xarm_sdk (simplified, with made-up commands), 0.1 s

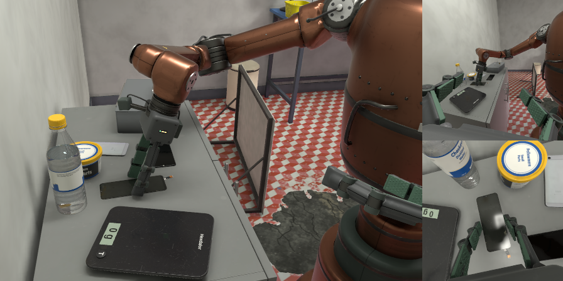R 605 -394 824, 33 -15 -93, -42 -91 0, 62. L 531 76 1047, -17 -98 -11, -90 20 -38, 138. Camera 993 260 1356, -60 -63 -50, -74 67 4
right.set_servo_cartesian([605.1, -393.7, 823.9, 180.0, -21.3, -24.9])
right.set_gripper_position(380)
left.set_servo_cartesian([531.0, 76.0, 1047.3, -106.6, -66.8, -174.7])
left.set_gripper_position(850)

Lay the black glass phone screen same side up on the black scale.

right.set_servo_cartesian([605.3, -393.9, 826.1, 179.9, -21.3, -24.9])
right.set_gripper_position(355)
left.set_servo_cartesian([531.0, 75.9, 1047.3, -106.6, -66.8, -174.7])
